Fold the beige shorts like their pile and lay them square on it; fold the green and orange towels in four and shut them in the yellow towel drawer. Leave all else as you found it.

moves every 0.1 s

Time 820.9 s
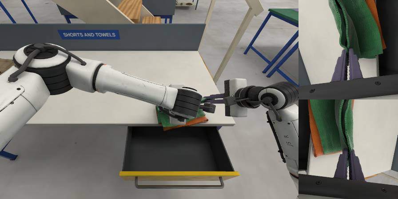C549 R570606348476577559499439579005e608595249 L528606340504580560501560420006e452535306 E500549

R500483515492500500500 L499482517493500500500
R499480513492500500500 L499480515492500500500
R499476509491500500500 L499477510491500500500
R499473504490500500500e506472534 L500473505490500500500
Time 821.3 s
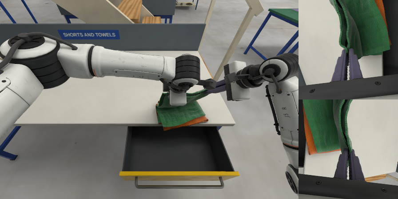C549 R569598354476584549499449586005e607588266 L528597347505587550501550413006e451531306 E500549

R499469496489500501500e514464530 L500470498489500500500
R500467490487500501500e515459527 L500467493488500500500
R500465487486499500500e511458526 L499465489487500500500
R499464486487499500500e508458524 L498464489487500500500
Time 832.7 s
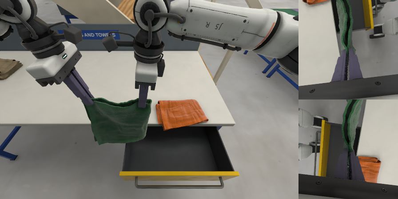C549 R497582320488599497499503600005e578524306 L454578320517598497501497400005e385534279 E500549

R498514535505500500500 L498512535505500500500
R499510535505500500500 L498511534505500500500
R499508534505500500500 L500510534505499500500
R500508533505500500500 L501510533505499500500
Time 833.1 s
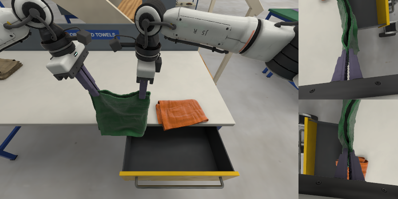C549 R496587335488599503499497600005e574527306 L454583335517598503501503400005e389536283 E500549

R501508532505500500500 L501510532505500500500
R501508529505500500500 L500512530505500500500
R500509527505500500500 L500513527505500500500
R500511525505500501500 L500514524505500500500
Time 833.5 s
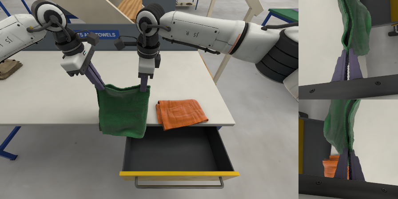C549 R497591348488599509499490600005e571529307 L454589348517598509501509400005e393538287 E500549

R500512523505500500500 L500515523505500500500
R500512521504500500500 L500517521505500500500
R500512520504500500500 L500517520505500500500
R500512519505500500500 L500516519505500500500
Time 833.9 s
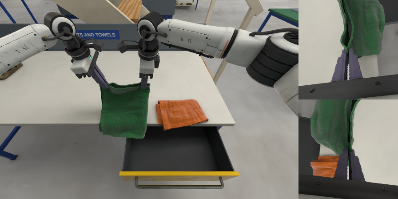C549 R496597358488598515499485599005e568532307 L453596357517597516501516401005e396541289 E500549

R500512518505500500500 L500516517504500500500
R500513516504500501500 L500515516504500500500
R500513515504500500500 L500514516504500500500
R500514515504500500500 L500514515504500500500
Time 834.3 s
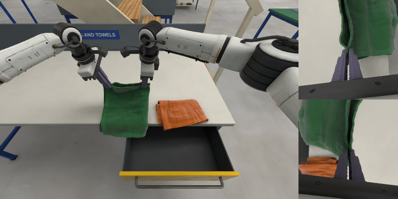C549 R496602365488597521499479598005e566535307 L453602365517596521500521402005e398544290 E500549

R499514514504500500500 L500514514504500500500
R500514513504500500500 L500514513505499500500
R500514513504500500500 L500514512504499500500
R500512511504500500500 L500512510503500500500
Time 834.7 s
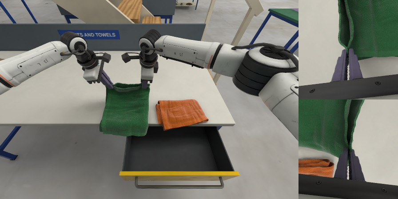C549 R496609371488596526499474597005e563538307 L453609370517595526501526404005e400547291 E500549

R500507506 L500506506
hold
L500499500501500500500
hold
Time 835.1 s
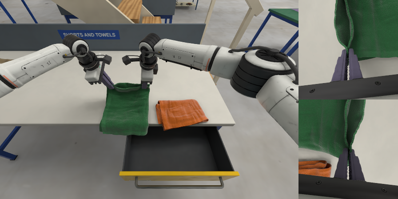C549 R496610372488595527499472596005e563539307 L453610372517595528501528404005e400548291 E500549

hold
hold
L500500500
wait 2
R499498502501500500500 L499499501501500500500
R498497504502501500500 L497498502503500499500
R497496506504501499500 L496497502504500499500
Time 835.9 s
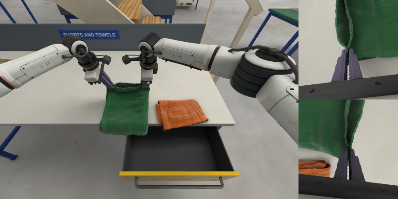C549 R496610373488595528499471596005e562539307 L453610372517594529501530404005e399548290 E500549

R497495507505500499500 L495497502504501499500
R497495508505500499500 L495497503505501499500
R497495508504500499500 L496497503505500498500
R496495507504500499500 L495497503504500499500
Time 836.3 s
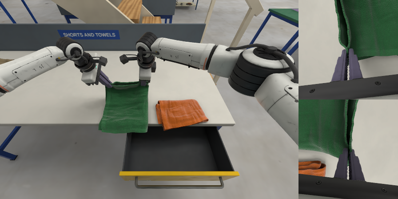C549 R495608376490593534499465594005e560538307 L451609373519592535501536407005e396549287 E500549

R497496506503501499500 L497497502503501499500
R499498503502501499500 L498499501
hold
hold
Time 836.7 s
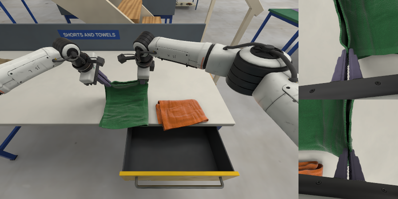C549 R494607378491592537499463593005e559537307 L450608374520591537500538408005e394549286 E500549

hold
hold
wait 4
R500506500502500500500 L500505500502500500500
R500512499503500500500 L500511500503500500500
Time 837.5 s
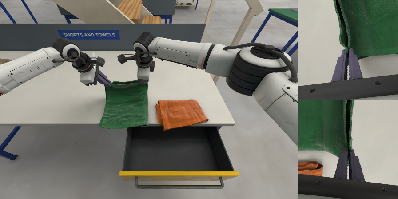C549 R494608378491592538499462592005e559537307 L450609374520590538500539408005e394549286 E500549

R499514498504500500500 L499514499504500499500
R499513497504500500500 L499512498505500499500
R499513495504500500500 L498512496505500499500
R499512493505500500500 L498511496505500499500
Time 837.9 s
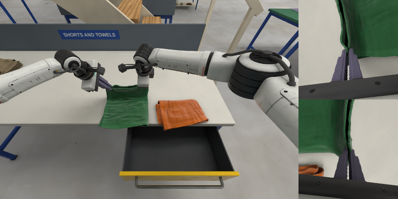C549 R494614376491590543499457590005e562540307 L449614373521587544501545410005e391552282 E500549

R499510491505500500500 L498510493505501499500
R499509488505500500500 L499509489505501499500
R500508483505500500500 L499508484506501499500
R499508479506500499500 L499508480506501498500
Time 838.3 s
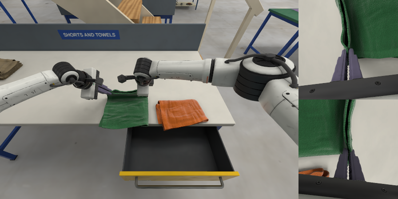C549 R493618371491586550499450587005e566541307 L449619368523583550500551414005e387555276 E500549

R500508478506501499500 L499508477506501498500e484500479
R499508477506501499500 L499507476506501499500
R499507478506500499500 L499507476506501499500
R499506478506500499500 L499507477506501498500
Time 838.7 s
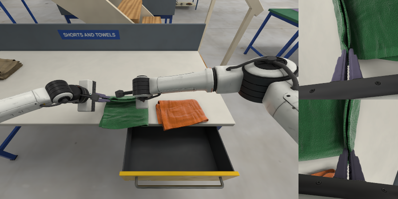C549 R493621361492581558499442581005e568543307 L448622358525578557500559419005e380555267 E500549

R500506478506501499500 L499507478507501498500
R500506478506501499500 L499506478507501499500
R500506479506500499500 L500505478506501499500
R500506480505500500500 L500505479505500499500
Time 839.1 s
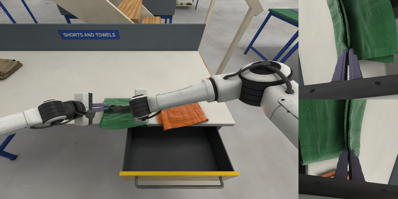C549 R493624352494576565499435576005e567546306 L448625348528572564500567425005e376556257 E500549

R500506481505501500500 L500506481505500499500
R499506482504501499500 L500506483505501500500
R499505485503500499500 L500505486504501500500
R500503489503500499500 L501504489e499511485
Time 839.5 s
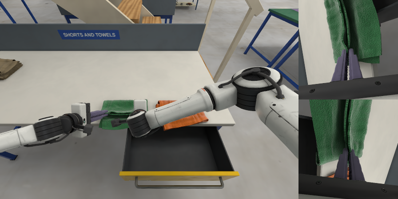C549 R493626344494572569499430572005e566549306 L448627341529567569500572430005e374557250 E500549

R501503491503501500500 L502503491502500499500e502522478
R500504490503501500500e494502500 L504503490503501499500e506531471
R500504489502500499500 L501503489504501500500e509535464
R500503489503500499500 L498504489503500500500e512533462
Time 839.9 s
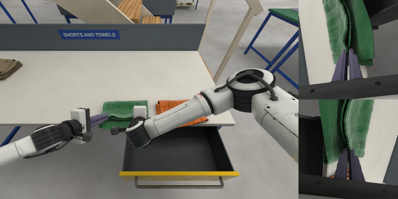C549 R493627340495569572499428569005e563550306 L450628336530564570500574433005e376569238 E500549

R500503489 L497504489503499500500e513528464
R500502492502500500500 L497503492503499500500e510519474
R500501497 Le505509488
L499501500
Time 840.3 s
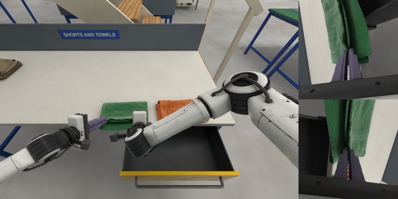C549 R493628336495567574499426567005e562552305 L449629333530562573500576435005e380577228 E500549

hold
R500500500
hold
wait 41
R500501499 L500500498
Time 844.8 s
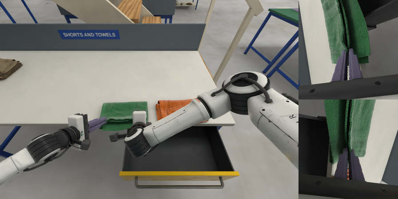C549 R493628336496567574499426567005e562552305 L448629333530562573501576435005e380577228 E500549

R500501497 L500501495500501499500e501501493
R500501495 L499501493e501500489
R500501495 L499502491501501499500e500499489
R500502495 L499501491501502499500e499498489
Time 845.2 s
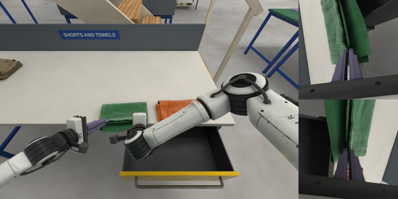C549 R493629335496567574499426567005e561552305 L448630330531561572501576435005e380577224 E500549

R500502495 L499501492e500499489
R500501496 L500501493500501499500e501499490
R500501497 L500502494e501500491
L499501497e500500495
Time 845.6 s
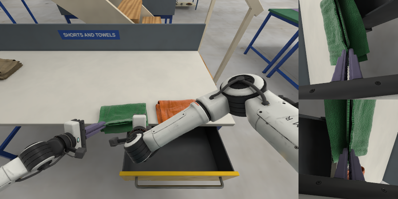C549 R493630333495567574499426567005e561553305 L448631327533561572500576435005e380576220 E500549

Le500500498
L500500500
hold
R500499501 L500499500
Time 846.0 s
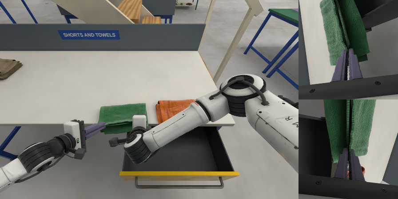C549 R493630333495567574499426567005e561553305 L448631327533561572500576435005e380576220 E500549

R500494503499500500500 L500495504499500500500e501503502
R501489506498500500500 L500490507498500500500e502505506
R501488508497500500500 L501486510497499501500e501503512
R500487509497500501500 L501486511497499501500e500501516
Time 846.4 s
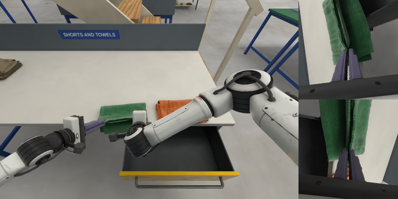C549 R493626335495569572499428569005e563550306 L448627329533563570500574433005e380577223 E500549

R500486510497500501500 L501485512496499501500
R500485511496499500500 L501484513496499501500
R500484513496499500500 L501483515495499501500
R501483515495500501500 L501483517495498501500
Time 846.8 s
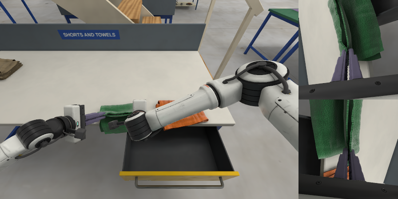C549 R493619340494573568499432573005e567544307 L448620335531568567500570428005e380578232 E500549

R501481517494500501500 L501481520494498502500
R500479519494499500500 L501480521493499502500e506498538
R500479521493499500500 L501479523492499501500
R501480523493500501500 L501480525492499501500
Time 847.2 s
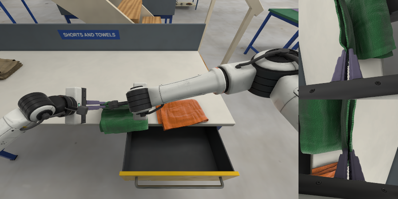C549 R493611348494579561499439579005e570538307 L449611344528575560501562422005e383578248 E500549

R501483525493500501500 L502484526493499502500
R501488525493499501500 L502488526493499502500
R501493525494499501500 L502493527493499501500
R501498525494500501500 L501497528494499501500
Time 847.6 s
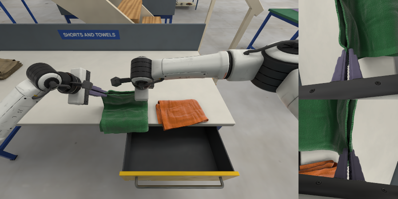C549 R494605359492585552499448585005e571535307 L449606356525582551500553415005e391577264 E500549

R500500524494500501500 L500500527495498502500
R501500523495499501500 L500500526495498502500
R501500522496499501500 L501500524495499502500
R501501521496500501500 L501500522496500501500
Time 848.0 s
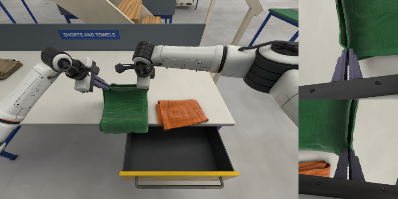C549 R494605369491589545499455589005e568536307 L450606367522587545501546411005e399574277 E500549

R500502519497500500500 L500502519497499501500
R500502517498500500500 L500503517498499501500
R500503516 L500504516498499501500
R500503515499500500500 L501504514498500501500
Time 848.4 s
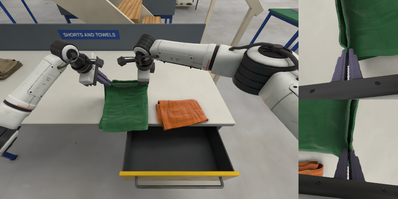C549 R494606377491591542499458591005e562537307 L450607375521589541501542409005e404572283 E500549

R500502510499500500500 L500503508
L500501502
hold
hold
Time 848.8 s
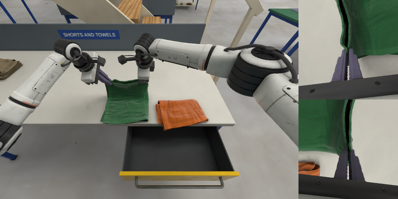C549 R494607379491591541499459591005e560538307 L450608377520589541500542409005e406571285 E500549

R501500500
hold
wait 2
R500505498501500500500 L499505497501500500500
R499510496503500500500 L499509494503500499500
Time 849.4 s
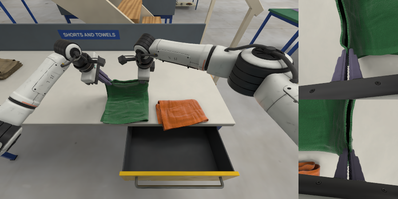C549 R494607379491590542499458591005e561538307 L450609377520589541500542409005e405572284 E500549

R499512493504500500500 L499511492504500499500
R498511491504500500500 L499510491504500499500
R499510489504500500500 L499509488504501499500e491513482
R499509487504500499500 L499509486504501498500
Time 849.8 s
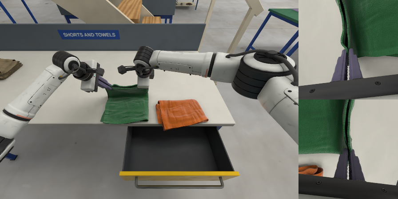C549 R494612376491588548499452588005e564540307 L449613372522586547500548412005e401577277 E500549

R499508483504500499500 L499508483504501498500
R500508480504501499500 L499508480505501499500
R500508478504501499500 L499508477505501499500
R500507477504501499500 L499507476505501498500
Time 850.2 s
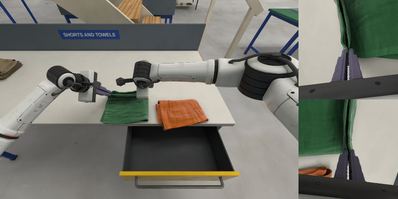C549 R493616367492584553499447585005e567541307 L449617364524581553500554416005e395580266 E500549

R500507477505501499500 L499506476505501498500
R500507477505500499500 L500507476505501498500
R500506478505500499500 L500506477505501498500
R500505479504501499500 L499505479505501499500
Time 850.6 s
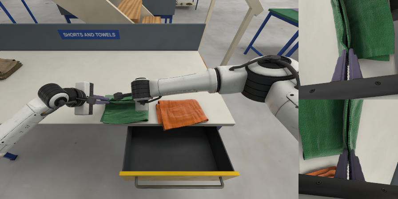C549 R493618357493580559499440580005e569542307 L449619354527576558501561420005e388581254 E500549

R500505480504501499500 L500505480505501499500
R500505482504501499500 L500504482505501499500
R500504484504500499500 L500503484504501499500
R500504485503500499500 L500503485503501499500
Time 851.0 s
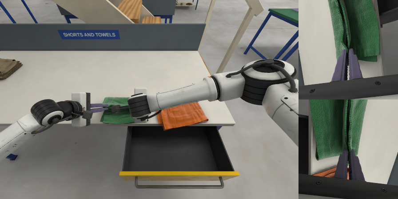C549 R493620349495577564499436577005e568544307 L449621346529572563501566425005e384580244 E500549

R500504486503501500500 L500503486503500500500
R500503488503501500500 L500503488503500500500
hold
R500500498
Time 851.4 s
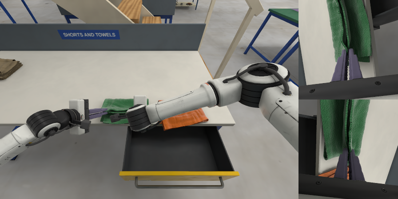C549 R494622345496574567500433574005e567546306 L449622341530569566501569427005e382579238 E500549

L500500500
hold
hold
hold
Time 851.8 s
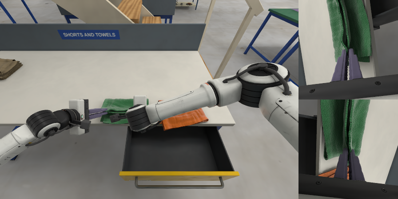C549 R494622344496574567500433574005e567546306 L449622341530570565501568427005e382579238 E500549

R500501498501500500500 L499501497502500500500
R500502495502500500500 L499501494503501499500
R500502493503500500500 L500502493503501499500
R500503494503500500500 L500503494503501499500
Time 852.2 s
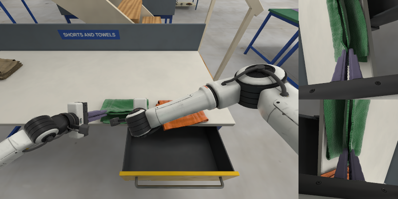C549 R494622343496573568500431573005e566547306 L449623339531567567501571429005e380578235 E500549

R500506494503500500500e495501500 L499506494
R500508494e493504499 L499509494503500500500
R500510495503500499500 L499511495504500500500
R501512495503500499500 L500512496503501499500
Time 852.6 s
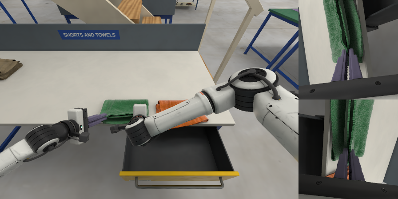C549 R494627340496570572499428570005e564549306 L449627336532564570500574433005e381578230 E500549

R500510494503500500500 L500510495502501499500
R500507493 L500508493502501500500
R500504491502500500500 L500506493502500500500e503504488
R500503490 L499504493502500499500e504505487
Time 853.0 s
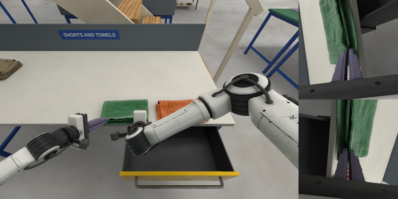C549 R494629336496568574500426568005e563553305 L449630333533562572500576435005e381579226 E500549

R500503489 L500502493e504505488
R500501490 L500501494e503504490
R500500491501500500500 L500501495e504504491
R500501492 L500501495501501500500e503503491
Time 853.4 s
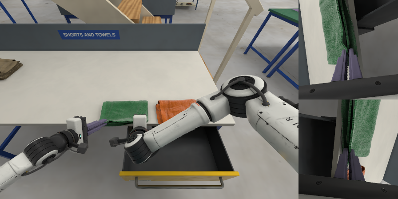C549 R494630332496567574499426567005e562554305 L448631331533561572501576435005e383581222 E500549

Le502502494
R500500499 L500500499
hold
hold
R500499503
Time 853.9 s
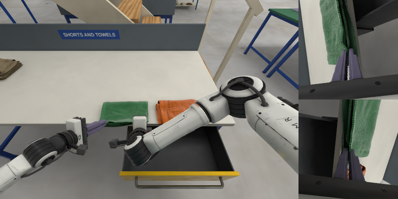C549 R494630331496567574499426567005e561554304 L448631330534560572500577436005e383581220 E500549

R499499507
R499499511
R499499513
R498499513
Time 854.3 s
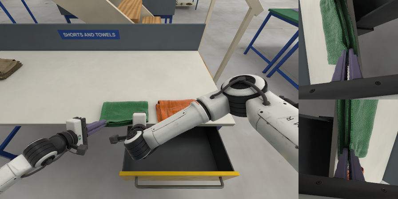C549 R493629336496567574499426567005e562553305 L449631330534560572500577436005e383581220 E500549

R498501513
R498502511
R499502508
R499501504
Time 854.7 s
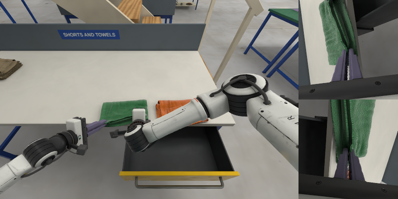C549 R492630340496567574499426567005e562553305 L449631330534560572500577436005e383581220 E500549

R500500502
hold
hold
hold
R500502500
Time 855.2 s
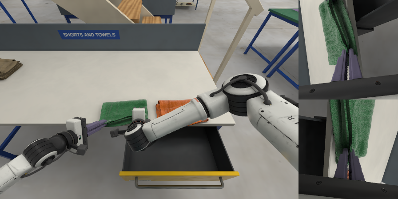C549 R492630341496567574499426567005e562553305 L449631330534560572500577436005e383581220 E500549

R500505501
R500506501
R500505501
R500506501
